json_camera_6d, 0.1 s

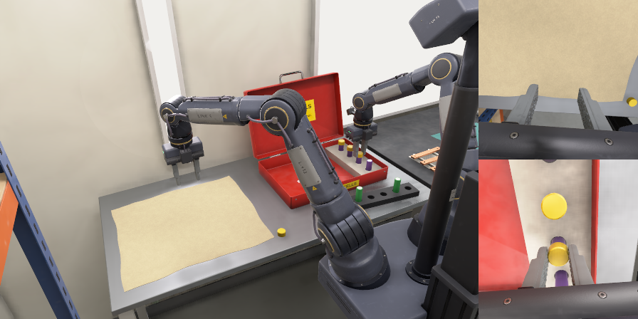R 475 -27 1463, 8 86 51, 93 -25 28, 25. L -156 57 1126, 8 86 50, 93 -25 27, 50. Base. Camera 826, -8 -86 -50
{"right": {"position": [0.475, -0.027, 1.463], "rotation": [-0.370, -0.451, 0.812, 0.926, -0.251, 0.283], "gripper": 0.025}, "left": {"position": [-0.156, 0.057, 1.126], "rotation": [-0.359, -0.447, 0.820, 0.930, -0.245, 0.274], "gripper": 0.050}, "base": [0.000, 0.000, 0.000]}

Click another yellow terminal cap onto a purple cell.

{"right": {"position": [0.477, -0.016, 1.468], "rotation": [-0.370, -0.443, 0.817, 0.926, -0.252, 0.282], "gripper": 0.042}, "left": {"position": [-0.156, 0.056, 1.127], "rotation": [-0.359, -0.445, 0.821, 0.930, -0.245, 0.274], "gripper": 0.051}, "base": [0.000, 0.000, 0.000]}
